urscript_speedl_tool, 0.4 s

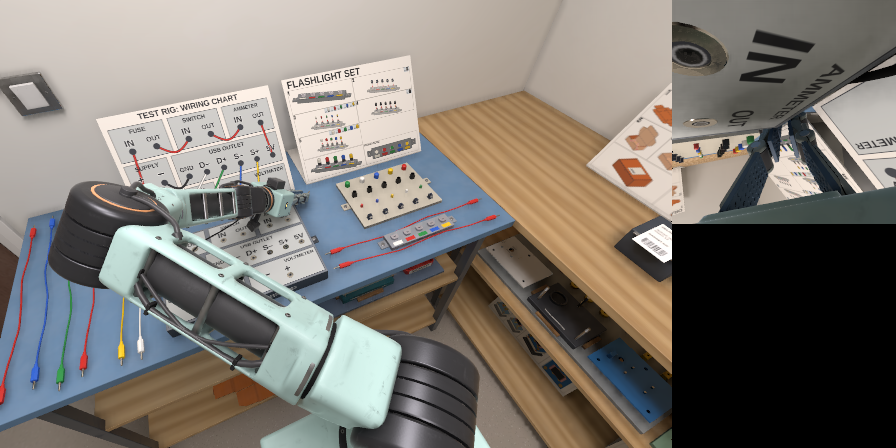R -102 660 692, 40 60 70, -87 0 50, 10. Base. Camera 684, 0 75 66, 100 0 0

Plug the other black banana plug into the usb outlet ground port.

speedl(in_tool([-0.013, 0.002, -0.123, -0.10, 0.18, 0.67]), a=5)
rq_move(255)
set_base([0.000, 0.000, 0.000])
